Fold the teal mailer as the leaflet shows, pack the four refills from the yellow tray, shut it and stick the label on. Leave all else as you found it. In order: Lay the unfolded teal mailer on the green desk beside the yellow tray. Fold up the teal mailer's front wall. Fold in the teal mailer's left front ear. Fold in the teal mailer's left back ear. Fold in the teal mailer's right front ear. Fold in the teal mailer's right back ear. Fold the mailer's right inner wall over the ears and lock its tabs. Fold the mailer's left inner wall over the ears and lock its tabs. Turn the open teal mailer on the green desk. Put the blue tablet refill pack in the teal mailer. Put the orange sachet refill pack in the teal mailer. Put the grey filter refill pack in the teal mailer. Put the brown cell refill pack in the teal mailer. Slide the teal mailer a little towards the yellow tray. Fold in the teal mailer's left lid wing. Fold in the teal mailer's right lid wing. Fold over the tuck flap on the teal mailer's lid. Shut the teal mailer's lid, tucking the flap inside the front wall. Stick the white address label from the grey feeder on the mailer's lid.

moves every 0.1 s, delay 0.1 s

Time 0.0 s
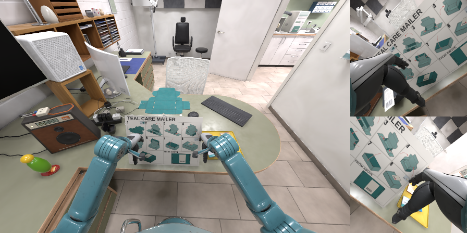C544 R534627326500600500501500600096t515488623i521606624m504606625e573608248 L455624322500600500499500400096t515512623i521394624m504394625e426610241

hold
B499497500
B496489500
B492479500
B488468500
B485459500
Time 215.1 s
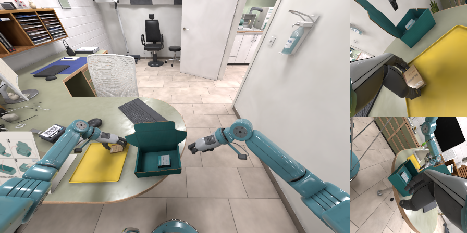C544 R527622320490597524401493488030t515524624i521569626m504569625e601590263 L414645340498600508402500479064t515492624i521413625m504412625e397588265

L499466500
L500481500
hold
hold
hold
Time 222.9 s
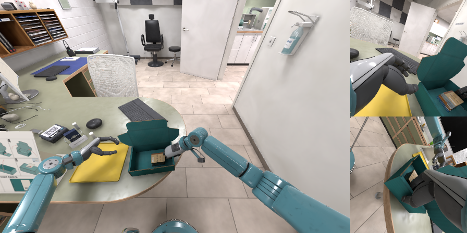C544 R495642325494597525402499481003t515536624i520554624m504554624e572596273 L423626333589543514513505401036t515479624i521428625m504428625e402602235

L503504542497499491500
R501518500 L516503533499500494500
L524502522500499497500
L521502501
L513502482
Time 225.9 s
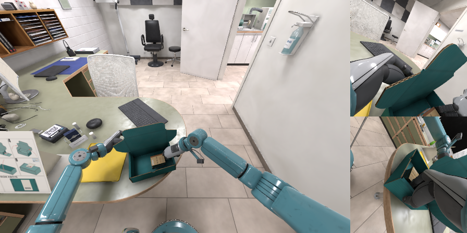C544 R494644325493596526402499480003t513536624i520553624m503555624e572597273 L448620336593534515515502401000t515459625i521448626m504449625e411607234

Lt502480492i498514494m501507497
R505519500 Lt502486495i499510496m501505498
Lt501495499i500505499m500501500
Lt501499499i501503499m500499500
R505519500 Li501502499
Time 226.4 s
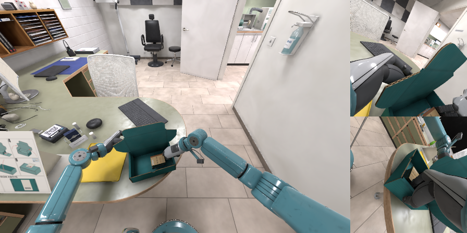C544 R494644325493596525402499480003t513536624i520553624m503555624e572597273 L448620336593534515515502401000t515458624i521449626m504451625e411607234

Lt500499499i500502499
R505519500 Lt500497499m500501500
hold
R505519500
Lt500501500i500499500m500497500
R505519500 Lt500507500i500493500m500492500
Lt500511500i500492500m500491500
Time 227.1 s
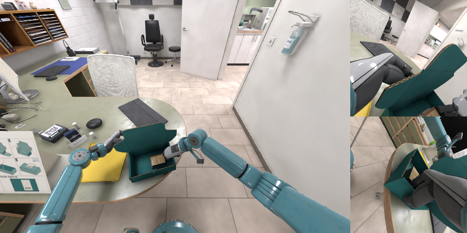C544 R494644325493596525402499480003t512536624i520553624m503555624e572597272 L448620336593534515515502401000t515459624i522447626m504448625e411607234

R505519500 Lt500511500i500489500m500490500
Lt500509500i500493500
R505519500
Lt501504501i499500500
R505519500 L499502501t501506501i500497500m500496501
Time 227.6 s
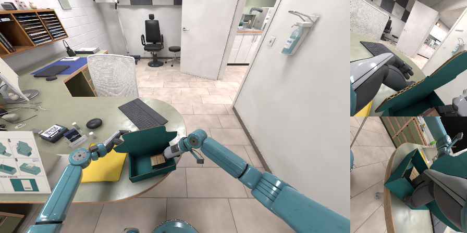C544 R494644325494596525402499480003t512536624i520553624m503555624e572597272 L448620337593534514515502401018t515471624i521437626m504438625e411606234

L493502499t501511501i500492500m500491501
R505519500 L485501497t500513500i500491500m500490501
L479501497m500493500
R505519500 L476502497t499509500
L474502497t499506500
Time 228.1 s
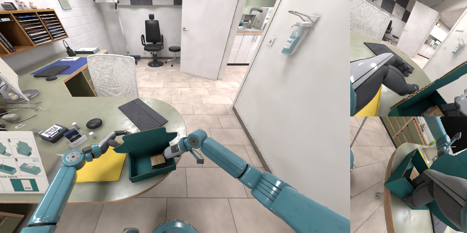C544 R494645325493596525402499480003t512536624i520553624m503555624e572597272 L440620335593534515515502401039t516482624i521428626m504428626e408605233

R505519500 L475501497t499503500
L484500499
L494501501t500499500
Lt500498500
Lt500497500
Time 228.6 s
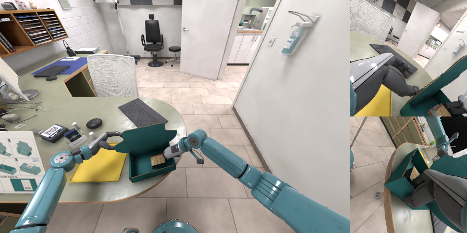C544 R494645325493596526402499480003t512536624i520553624m503555624e572597272 L433620334593534515515502401041t515483624i521428626m504428626e405604233

Lt500497500
Lt500497500
L500502503t500497500
hold
L500502503
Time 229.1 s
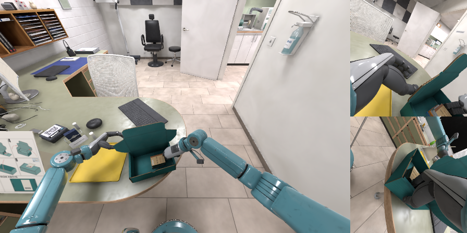C544 R494645325493596526402499480003t512536623i520553624m503555624e572597272 L433621334593534515515502401037t515479624i521428626m504428626e405604233

hold
hold
hold
R505514499 L495501513
R506510498t504519493i500490496m501493498 L490501523
R505509498t502507498i500496498m500497499 L492500519
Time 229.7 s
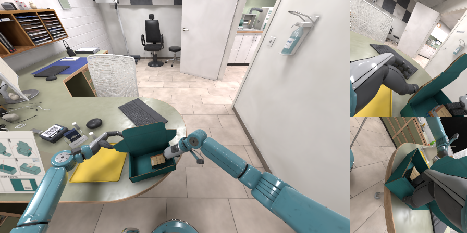C544 R494644325494597525402499481003t512536623i520554624m503556624e572597272 L431621337593534515515502401036t515479625i521428626m504428626e405603238

Rt500499500i500500499m500500499
Rt500498500i500501500m500501500
Rt501498500i500501500m500501500
Rt501498500i500502500m500502500
Rt501497500i500503500m500504500
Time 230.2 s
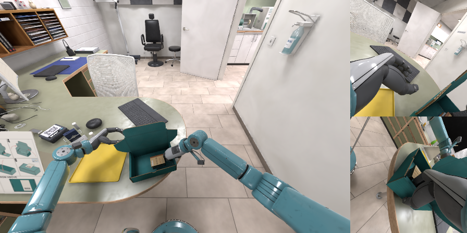C544 R495646324495597524402500481008t512533624i520556624m503558625e572597271 L430620340593534515515502401036t515479624i521428626m504428626e405603239

Rt500497500i499504500 L500501500
Rt500498500i500502500m500503500
hold
R500499500m500501499
R502488497m500500499
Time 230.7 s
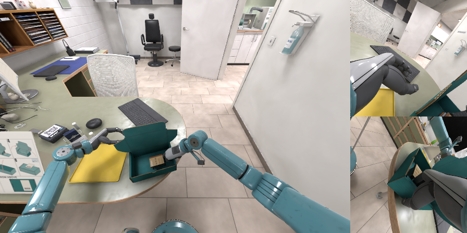C544 R496647323495597524402500481015t512531624i520559624m503562624e572597271 L430621340593534515515502401036t515479624i521428626m504428626e405603239

R503474494t501497500i500504500m500503500
R504465491t502491500i500511501m500509501
R501464491499502500500i500511501m501510501 L500501500
R489474493495511501500t502493501i501509501m501507501 L498504499500498500500
R477487496490521502500 L496506499499496500500
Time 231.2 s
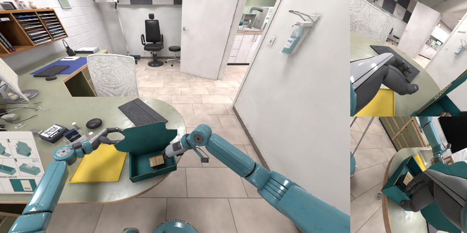C544 R495631320496597522401499487033t514522624i521570625m504571625e575596272 L430621340593534516516502401036t515479624i521428626m504428626e405603239

R469494496488525503500 L495508499499495500500
R468496496488527503500 L495508499500496500500
R466498495491528502500m500501500 L495508499500495500500
R465501493493529501500 L495507499499495500500
R463504492495529501500 L496507499499495500500
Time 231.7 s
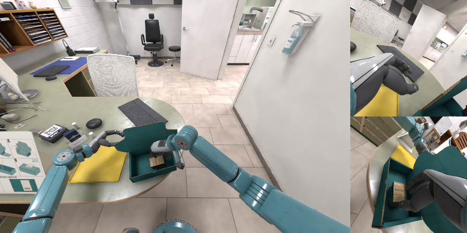C544 R478629316499600504407497536036t515521625i521572625m504572625e559600269 L427625339591534523524500403036t515479624i521428626m504428626e407604235

R462508492496529501500e465504489 L496507499500496500500
R464516493497527501500e472499496 L498505499500497500500
R469525496498524501500e477496499 L499502500
R477535498499516501500e486494504
R484541500500508500500e493493509
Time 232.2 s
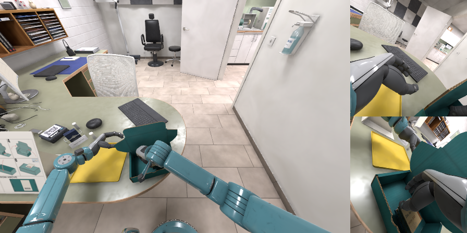C544 R461640313498600499431499573036t515521625i521572625m504573625e545600267 L426627339590534527529500404036t515479624i521428626m504428626e408605234

R493534501500503500500e498495509
R498522500e501497506
R501512500e503497504
R502512499e503498503
R503512500t502502500
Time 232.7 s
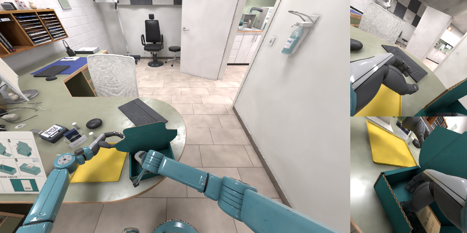C544 R458648314498600499433499575037t513520624i521572625m504573625e544597271 L426627340590534527529500404036t515479624i521428626m504428626e408605235

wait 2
Rt503503500
hold
Rt503504500
L499500500
Rt502504500i500498500
Rt502508499i500496499m500498500
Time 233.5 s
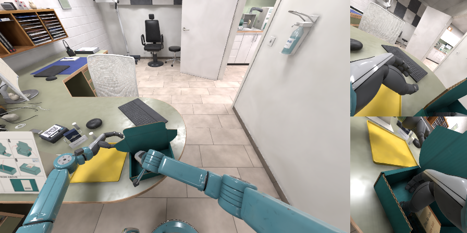C544 R458648314498600499433500574037t514520624i521572625m504573625e544597271 L426627339590534527529500404036t515479624i521428626m504428626e408605234

Rt502509499i499494499
hold
Rt502508499i500499500m500498500
R502513500t502506499i500502500m500499500
R502515500t501505500
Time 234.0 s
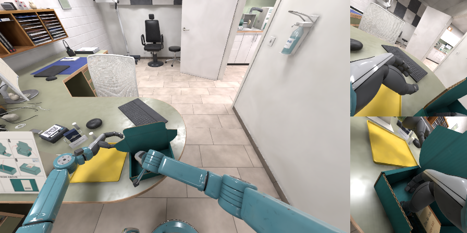C544 R458648314498600499433500574034t514520624i521567625m504571625e544597271 L426627339590534527529500404036t515479624i521428626m504428626e407605234

R503517500t502504500i500503500
Rt502505500
R504518500t502506500i500500501
Rt502508500i500498500
Rt502509499
hold
Rt503508500
hold
Rt502507500
Ri500501500 L504500493501500500500
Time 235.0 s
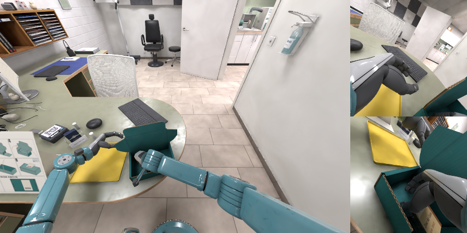C544 R458648314498600498433500574034t513520624i521568625m504571625e543597272 L426627339590534527529500404036t515479624i521428626m504428626e407605235

L512499477503501501500
L516500470504501501500
L514501475
R504518500i500499500 L513501483
Rt503508499 L515499488
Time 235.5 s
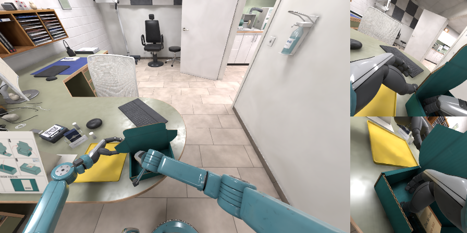C544 R458648314498600498433500574035t513519624i521569625m504570624e543597272 L432626328589535528528505404033t514476624i521428626m504428626e411606222

L518497491t502504501
L520496495t503506501
Rt503508500 L516497498t504507501
L509499501t504508501
Rt503509500
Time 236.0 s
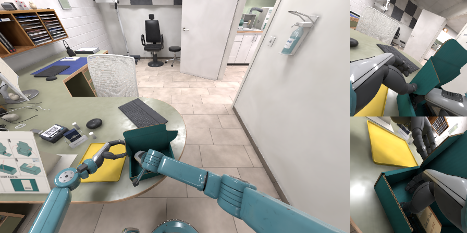C544 R458648314498600498433500574035t513519623i521569625m504570624e543597272 L439624325590534528528505404035t515478624i521428626m504428626e414607218

hold
hold
Rt503508500 L505498502501500500500
Rt503507500 L509494504502500501500t501501500
Ri500501500 L511493506t501500500
